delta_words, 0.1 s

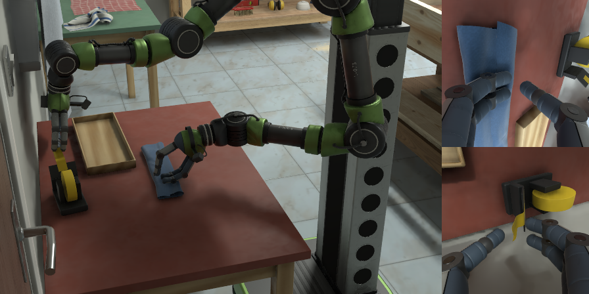R -445 769 1500, -1 86 -51, 34 -47 -81, 26, tips 0 -22 145, 12 21 146, -12 21 147. L -169 851 1484, -69 71 -18, -68 -71 -18, 10, tips 0 14 146, 12 -13 146, -12 -13 147. Base. Camera 1650, -1 46 89, 100 1 0

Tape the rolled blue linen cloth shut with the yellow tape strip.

R down 10 near 6 tipaway 0 open 1t500500500i500500500m500500500 L down 4 tipaway 0 open 8t500500499i500496501m500487503 B500500500
